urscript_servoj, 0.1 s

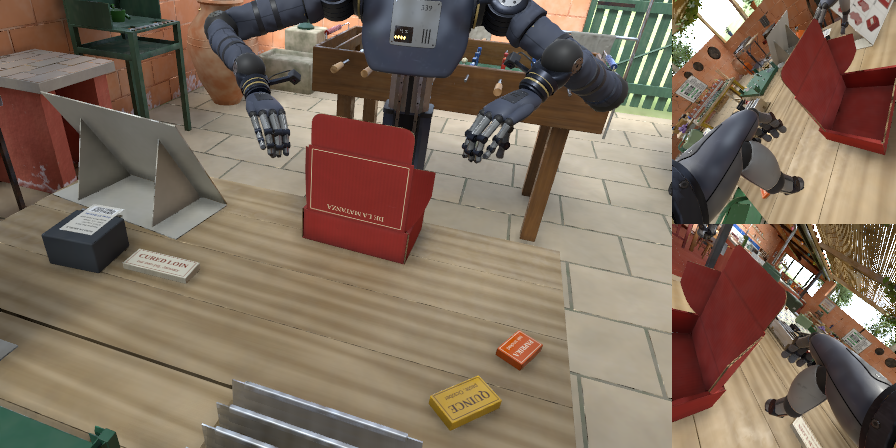R joints 41 68 -55 111 62 -24 9, 562 -234 997, 35 24 -91, 74 52 42, 68, tips 15 5 125, 21 88 125, 4 88 125, -13 89 122, -27 90 109. L joints 45 51 -35 108 77 -68 -11, 545 198 1048, 9 -11 -99, -64 76 -14, 73, tips 15 -3 125, 21 -91 125, 4 -91 125, -12 -91 122, -27 -89 109. Torso joints 760. Base. Camera 1510 86 1422, -84 -16 -52, -22 97 5
servoj([0.7170, 1.1875, -0.9615, 1.9421, 1.0835, -0.4102, 0.1612]) # right
rq_move(74) # right
set_thumb([0.015, 0.005, 0.125]) # right
set_index([0.021, 0.088, 0.125]) # right
set_middle([0.004, 0.088, 0.125]) # right
set_ring([-0.013, 0.089, 0.122]) # right
set_little([-0.027, 0.090, 0.109]) # right
servoj([0.7775, 0.8974, -0.6144, 1.8803, 1.3378, -1.1826, -0.1971]) # left
rq_move(61) # left
set_thumb([0.015, -0.003, 0.125]) # left
set_index([0.021, -0.091, 0.125]) # left
set_middle([0.004, -0.091, 0.125]) # left
set_ring([-0.012, -0.091, 0.122]) # left
set_little([-0.027, -0.089, 0.109]) # left
set_torso([0.760])
set_base([0.000, 0.000, 0.0000])

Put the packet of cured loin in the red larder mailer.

servoj([0.7144, 1.1932, -0.9595, 1.9484, 1.0799, -0.4081, 0.1657]) # right
set_middle([0.004, 0.089, 0.126]) # right
set_ring([-0.013, 0.088, 0.122]) # right
servoj([0.7757, 0.9015, -0.6124, 1.8903, 1.3373, -1.1828, -0.1906]) # left
set_little([-0.028, -0.093, 0.108]) # left
set_base([0.040, 0.001, 0.0394])
